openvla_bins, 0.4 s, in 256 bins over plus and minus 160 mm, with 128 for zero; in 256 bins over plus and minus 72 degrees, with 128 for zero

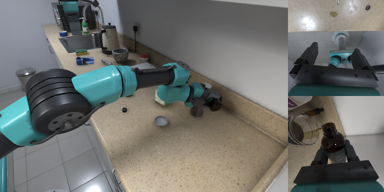R 276 14 610, 95 21 24, 32 -73 -61, 47. L -294 -290 643, -2 80 61, 38 57 -73, 94. Camera 518, 2 -80 -61

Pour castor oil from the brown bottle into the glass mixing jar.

128 120 125 156 124 133 101 128 128 128 128 128 128 255
